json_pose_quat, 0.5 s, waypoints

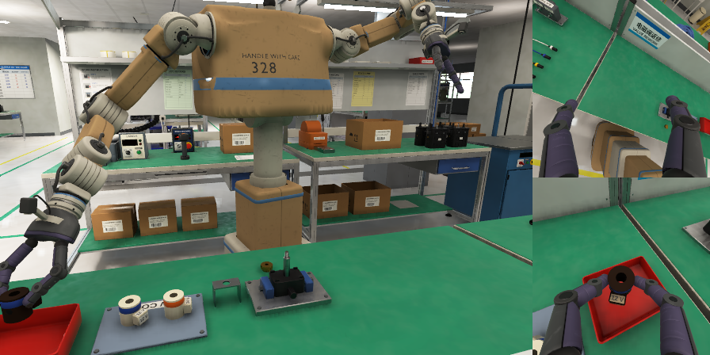R 364 -651 107, 60 -47 -65, -62 -78 0, 31, tips 0 -24 146, 0 23 146. L 370 370 456, 60 -21 -77, 16 -91 37, 126, tips 0 75 146, 0 -74 147. Base. Camera 955 -515 419, -85 46 -25, 47 88 0
{"right": {"position": [0.364, -0.651, 0.107], "rotation": [0.138, 0.857, -0.299, 0.397], "gripper": 0.031, "thumb": [0.000, -0.024, 0.146], "index": [0.000, 0.023, 0.146]}, "left": {"position": [0.370, 0.370, 0.456], "rotation": [0.155, 0.931, 0.137, 0.301], "gripper": 0.126, "thumb": [0.000, 0.075, 0.146], "index": [0.000, -0.074, 0.147]}, "base": [0.000, 0.000, 0.000]}

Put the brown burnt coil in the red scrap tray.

{"right": {"position": [0.362, -0.659, 0.107], "rotation": [0.143, 0.853, -0.305, 0.397], "gripper": 0.016, "thumb": [0.000, -0.010, 0.141], "index": [0.000, 0.003, 0.139]}}
